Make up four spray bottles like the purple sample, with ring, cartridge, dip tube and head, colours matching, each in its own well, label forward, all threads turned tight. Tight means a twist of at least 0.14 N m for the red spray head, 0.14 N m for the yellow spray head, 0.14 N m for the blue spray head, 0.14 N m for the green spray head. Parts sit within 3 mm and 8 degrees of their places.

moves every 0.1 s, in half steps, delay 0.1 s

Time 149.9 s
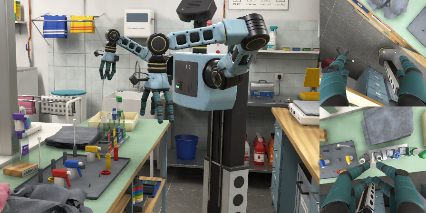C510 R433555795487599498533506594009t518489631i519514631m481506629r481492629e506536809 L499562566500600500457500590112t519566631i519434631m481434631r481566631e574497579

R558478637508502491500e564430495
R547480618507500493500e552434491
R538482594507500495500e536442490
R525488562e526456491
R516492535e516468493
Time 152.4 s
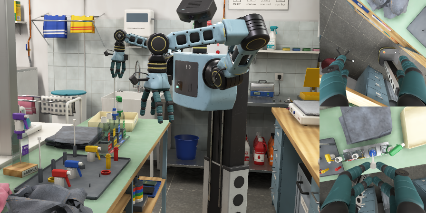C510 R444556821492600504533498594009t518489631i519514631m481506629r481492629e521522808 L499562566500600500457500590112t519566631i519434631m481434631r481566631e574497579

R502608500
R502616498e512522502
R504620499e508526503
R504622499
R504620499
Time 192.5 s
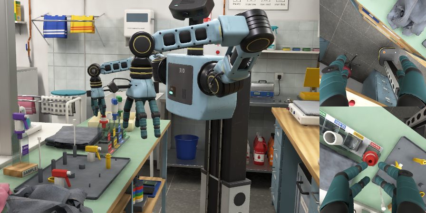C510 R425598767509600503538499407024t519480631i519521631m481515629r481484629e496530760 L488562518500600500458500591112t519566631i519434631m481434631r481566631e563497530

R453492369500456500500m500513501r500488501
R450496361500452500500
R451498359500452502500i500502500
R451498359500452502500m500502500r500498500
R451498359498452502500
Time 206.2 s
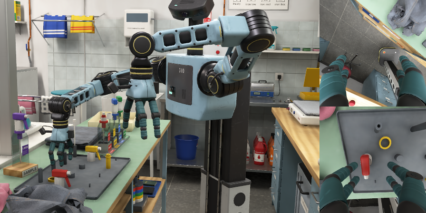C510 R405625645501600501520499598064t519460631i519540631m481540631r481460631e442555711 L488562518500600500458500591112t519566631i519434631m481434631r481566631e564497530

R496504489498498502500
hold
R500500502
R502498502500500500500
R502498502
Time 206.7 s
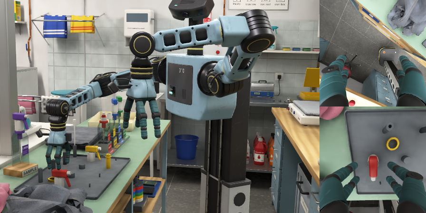C510 R403626641500600500519500598064t519460631i519540631m481540631r481460631e441556707 L488562518500600500458500591112t519566631i519434631m481434631r481566631e564497530

hold
R502500502t500506500i500494500m500494500r500506500
R502508502t500512500i500488500m500488500r500512500
R502518502t500512500i500488500m500488500r500512500
R504534503t500512500i500488500m500488500r500512500
R504546503t500512500i500488500m500488500r500512500
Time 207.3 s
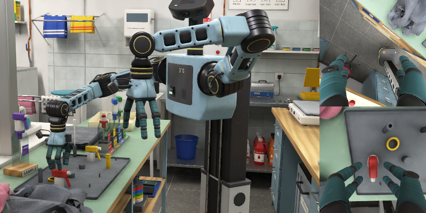C510 R403628641500600500519500598043t519471631i519530631m481530631r481470631e441556706 L488562518500600500458500591112t519566631i519434631m481434631r481566631e564497530

R502542502t500512500i500488500m500488500r500512500
R502532502t500512500i500487500m500488500r500513500
Rt500502500i500496499m500496499r500504499
Rt500507497i500486495m500487495r500513495
Rt500515492i500475487m500476488r500523488
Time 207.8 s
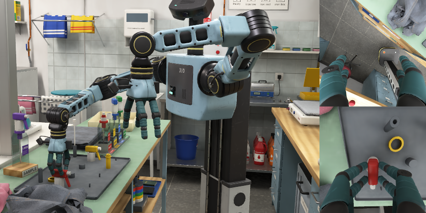C510 R404634642500600500519500598021t519482631i519519632m481519631r481482632e442559705 L489562518500600500458500591112t519566631i519434631m481434631r481566631e564497530

R502506502t500520490i500469484m500471485r500530484
hold
hold
R502486502
R502466502t500518492
R502430502
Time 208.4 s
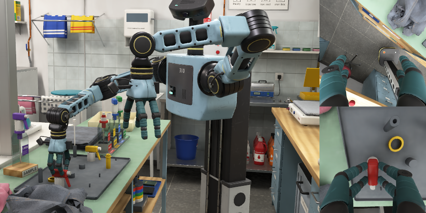C510 R404634642500600500519500598017t519484630i519518631m481517630r481483630e442559705 L488562518500600500458500591112t519566631i519434631m481434631r481566631e564497530

R502402509500502500500
R508392532502516502500
R513396561504534503500
R519414595504556503500
R522434622506570503500
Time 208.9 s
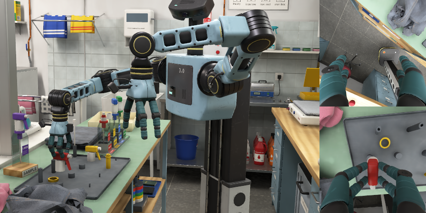C510 R405616647498600501529500596017t519484630i519518631m481517630r481483630e442553712 L488562518500600500458500591112t519566631i519434631m481434631r481566631e564497530

R524448637508580501500
R527454643508584501500
R528456645510586500500
R528456645510586500500
R528456645511586498500
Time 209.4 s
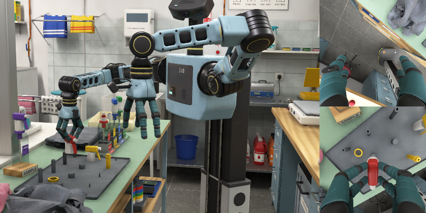C510 R409605673498600506574498567017t519484630i519518631m481517630r481483630e450546733 L488562518500600500458500591112t519566631i519434631m481434631r481566631e564497530

R528456645511588498500
R528458647511588498500
R528458647511588496500
R528456647509586496500
R528456645509586494500
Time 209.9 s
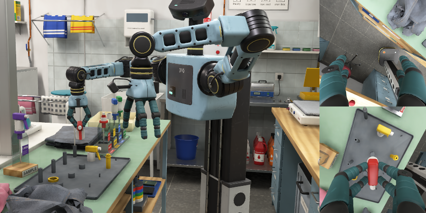C510 R414597702504599511599494514017t519484630i519518631m481517630r481483630e465539748 L488562518500600500458500591112t519566631i519434631m481434631r481566631e564497530

R528456645507586493500
R528456647507586493500
R528456647507586493500e562482528
R528456647508586491500
R528456645506588491500
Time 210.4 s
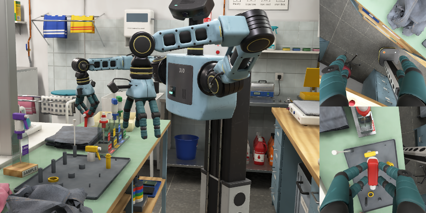C510 R419589731515598510590491457017t519484630i519518631m481517630r481483630e480533756 L488562518500600500458500591112t519566631i519434631m481434631r481566631e564497530

R528456645504588491500
R528458645504586491500
R527458641502582490500
R525464620501570492500
R522472593501554494500
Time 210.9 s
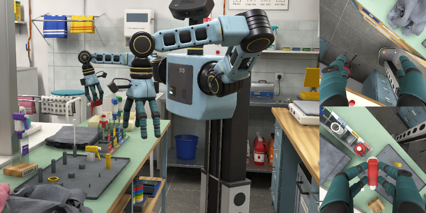C510 R424580759524597499551487415017t519484630i519518631m481517630r481483630e487530759 L488562518500600500458500591112t519566631i519434631m481434631r481566631e563497530

R515482560503536496500
R510488534502522498500
hold
hold
R504498503
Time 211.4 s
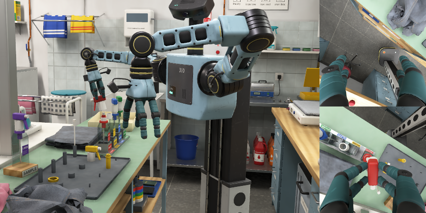C510 R426577769525597494531486406017t519484630i519518631m481517630r481483630e487530759 L488562518500600500458500591112t519566631i519434631m481434631r481566631e563497530

hold
hold
hold
R502500511
R501506518
R500520522
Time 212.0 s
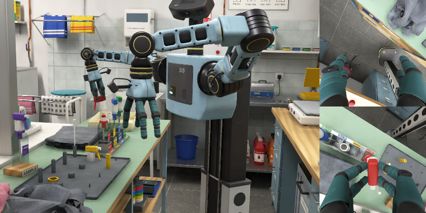C510 R426578770526597495531487406017t519484630i519518631m481517630r481483630e487530759 L488562518500600500458500591112t519566631i519434631m481434631r481566631e563497530

R501534518
R502542513500500500500
R503540507
R504534503500500500500e500508500
R504524501500502500500e500508500
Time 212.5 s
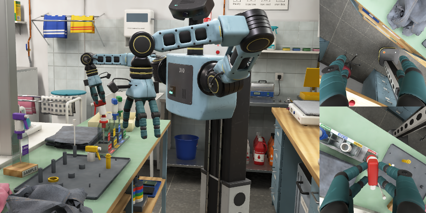C510 R426585773526596494531486406017t519484630i519518631m481517630r481483630e486530758 L488562518500600500458500591112t519566631i519434631m481434631r481566631e563497530

R509514498504516501500e512506502
R515506497509530506500
R523500496513544517500
R529500495513552527500
R531500496514558537500
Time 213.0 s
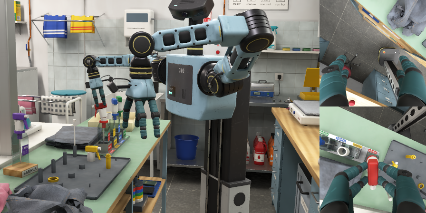C510 R427587773521598496516492402017t519484630i519518631m481517630r481483630e490531759 L488562518500600500458500591112t519566631i519434631m481434631r481566631e563497530

R529504495511560539500
R521506496507546530500
R511506496
R504508499
R502506500500504502500
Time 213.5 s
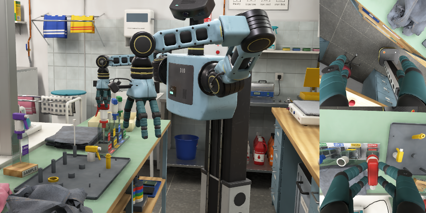C510 R431589772500600499485499401017t519484630i519518631m481517630r481483630e506528761 L489562518500600500458500591112t519566631i519434631m481434631r481566631e563497530

R502504500
hold
hold
hold
hold
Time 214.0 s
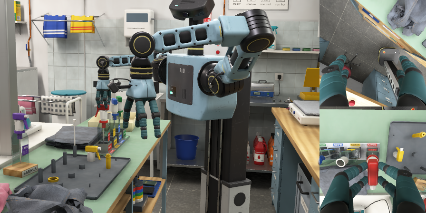C510 R431589772500600499484499401017t519484630i519518631m481517630r481483630e507528761 L488562518500600500458500591112t519566631i519434631m481434631r481566631e563497530

R502500500500544500500e502504500
R502502500500590500500
R502502500500626500500
R502502500500640500500e500498500
R502502500500634500500
